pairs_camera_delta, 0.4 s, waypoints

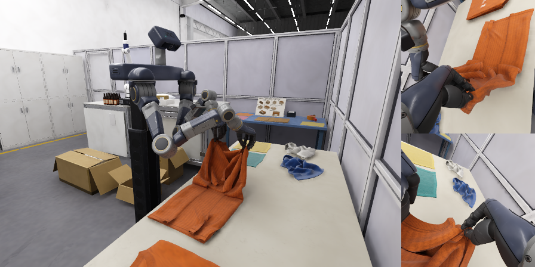R 220 63 1063, 9 91 40, 88 -26 40, 0, tips 9 39 123, 21 45 124, 5 53 128, -12 48 122, -28 49 109. L 81 26 1142, 8 92 38, -30 -34 89, 0, tips 13 -43 124, 23 -54 127, 3 -45 123, -12 -47 122, -28 -49 109. Base. Camera 1346, 1 -97 -25

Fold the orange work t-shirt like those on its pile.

R: position x=-2 y=+1 z=-3 rotation rx=+0.2 ry=+0.0 rz=-0.1 thumb thumb_x=+11 thumb_y=+34 thumb_z=-18 index index_x=-2 index_y=-18 index_z=-10 middle middle_x=+0 middle_y=-17 middle_z=-9 ring ring_x=+0 ring_y=+0 ring_z=+0 little little_x=+0 little_y=+0 little_z=+0 | L: position x=-2 y=+1 z=-3 rotation rx=+0.2 ry=+0.0 rz=-0.1 thumb thumb_x=+8 thumb_y=-35 thumb_z=-20 index index_x=-4 index_y=+26 index_z=-12 middle middle_x=+1 middle_y=+5 middle_z=-2 | base forward=+1 left=+13 turn_left=+0.0
